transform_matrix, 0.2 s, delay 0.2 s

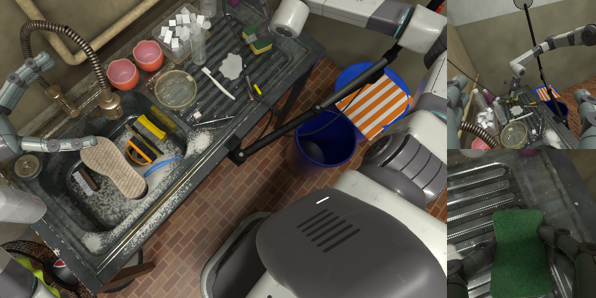R 604 -541 751, 49 -22 -85, -31 -95 7, 44, tips 0 -32 146, 12 28 147, -12 29 147. L 598 41 1110, -29 -96 -7, -91 29 -31, 126, tips 0 75 145, 12 -74 147, -12 -74 147. Camera 265 43 1550, 19 -25 -95, -75 -67 3
right matrix: 0.819 -0.307 0.486 0.604 -0.227 -0.949 -0.218 -0.541 0.528 0.069 -0.847 0.751; gripper: 0.044; thumb: 0.000 -0.032 0.146; index: 0.012 0.028 0.147; middle: -0.012 0.029 0.147
left matrix: -0.313 -0.906 -0.286 0.598 0.023 0.294 -0.955 0.041 0.949 -0.306 -0.071 1.110; gripper: 0.126; thumb: 0.000 0.075 0.145; index: 0.012 -0.074 0.147; middle: -0.012 -0.074 0.147

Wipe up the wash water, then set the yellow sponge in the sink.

right matrix: 0.846 -0.008 0.533 0.615 0.029 -0.998 -0.061 -0.538 0.533 0.067 -0.844 0.750; gripper: 0.028; thumb: 0.000 -0.027 0.145; index: 0.012 0.024 0.146; middle: -0.012 0.025 0.146
left matrix: -0.314 -0.905 -0.286 0.598 0.024 0.294 -0.956 0.041 0.949 -0.307 -0.070 1.110
